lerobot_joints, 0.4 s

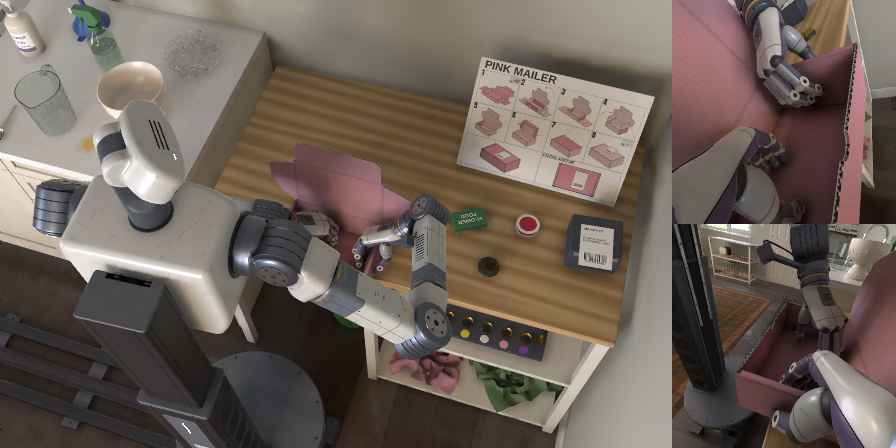R joints -5 51 -8 96 95 -94 -66, 298 -320 837, -44 11 -89, 13 99 5, 18, tips 16 33 123, 21 64 125, 4 67 125, -13 69 121, -27 68 109. L joints 39 5 -89 100 14 -66 44, 337 -175 818, 0 0 -100, -61 79 0, 52, tips 15 -14 125, 21 -80 125, 3 -81 125, -13 -81 121, -27 -83 109. Torso joints 770. Base. Camera -503 -559 2399, 49 19 -85, 26 -96 -7
{"right_j1.pos": -5.1, "right_j2.pos": 50.6, "right_j3.pos": -8.1, "right_j4.pos": 96.2, "right_j5.pos": 95.1, "right_j6.pos": -93.7, "right_j7.pos": -65.5, "right_grip.pos": 19, "right_thumb_x.pos": 15.9, "right_thumb_y.pos": 32.7, "right_thumb_z.pos": 123.2, "right_index_x.pos": 21.5, "right_index_y.pos": 64.1, "right_index_z.pos": 125.2, "right_middle_x.pos": 4.3, "right_middle_y.pos": 66.9, "right_middle_z.pos": 125.4, "right_ring_x.pos": -12.8, "right_ring_y.pos": 69.1, "right_ring_z.pos": 121.1, "right_little_x.pos": -27.2, "right_little_y.pos": 68.1, "right_little_z.pos": 109.4, "left_j1.pos": 38.6, "left_j2.pos": 5.5, "left_j3.pos": -88.8, "left_j4.pos": 99.7, "left_j5.pos": 14.0, "left_j6.pos": -65.9, "left_j7.pos": 44.2, "left_grip.pos": 54, "left_thumb_x.pos": 15.2, "left_thumb_y.pos": -14.0, "left_thumb_z.pos": 124.6, "left_index_x.pos": 21.1, "left_index_y.pos": -80.4, "left_index_z.pos": 125.3, "left_middle_x.pos": 3.4, "left_middle_y.pos": -80.6, "left_middle_z.pos": 125.4, "left_ring_x.pos": -12.6, "left_ring_y.pos": -80.8, "left_ring_z.pos": 121.3, "left_little_x.pos": -27.3, "left_little_y.pos": -82.8, "left_little_z.pos": 109.5, "t1.pos": 770.2, "forward.pos": 0.0, "left.pos": 0.0, "turn_left.pos": 0.0}

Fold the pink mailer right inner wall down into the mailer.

{"right_j1.pos": -3.8, "right_j2.pos": 49.3, "right_j3.pos": -9.7, "right_j4.pos": 93.1, "right_j5.pos": 93.6, "right_j6.pos": -93.4, "right_j7.pos": -67.3, "right_grip.pos": 3, "right_thumb_x.pos": 19.3, "right_thumb_y.pos": 62.1, "right_thumb_z.pos": 109.7, "right_index_x.pos": 20.2, "right_index_y.pos": 46.7, "right_index_z.pos": 119.2, "right_middle_x.pos": 4.2, "right_middle_y.pos": 56.4, "right_middle_z.pos": 121.5, "right_ring_x.pos": -12.0, "right_ring_y.pos": 65.4, "right_ring_z.pos": 120.7, "right_little_x.pos": -27.4, "right_little_y.pos": 66.1, "right_little_z.pos": 109.4, "left_j1.pos": 38.8, "left_j2.pos": 5.1, "left_j3.pos": -88.7, "left_j4.pos": 99.0, "left_j5.pos": 14.5, "left_j6.pos": -65.6, "left_j7.pos": 43.9, "left_grip.pos": 55, "left_thumb_x.pos": 15.1, "left_thumb_y.pos": -12.6, "left_thumb_z.pos": 123.7, "left_index_x.pos": 21.1, "left_index_y.pos": -80.3, "left_index_z.pos": 125.3, "left_middle_x.pos": 4.0, "left_middle_y.pos": -81.4, "left_middle_z.pos": 126.0, "left_ring_x.pos": -12.5, "left_ring_y.pos": -81.0, "left_ring_z.pos": 121.3, "left_little_x.pos": -28.0, "left_little_y.pos": -82.7, "left_little_z.pos": 109.3, "t1.pos": 769.4, "forward.pos": 0.0, "left.pos": 0.0, "turn_left.pos": 0.0}
